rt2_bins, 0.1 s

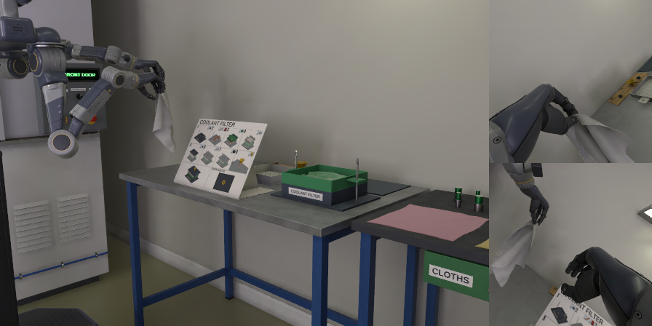R 485 -259 1236, 68 18 -71, 68 18 71, 21, tips 15 29 124, 21 65 126, 4 65 126, -13 65 121, -27 68 109. L 659 -26 1292, 49 -18 -85, -80 29 -53, 0, tips 14 -39 124, 22 -51 126, 9 -54 127, -13 -47 122, -28 -49 109. Base. Camera -513 -1880 1270, 67 72 -17, 73 -68 -1

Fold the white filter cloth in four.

0 128 128 128 128 128 128 198 128 128 128 128 128 128 128 128 128 128 128 128 128 128 128 128 128 128 128 128 128 255 128 128 128 128 128 128 128 128 128 128 128 128 128 128 128 128 128 128
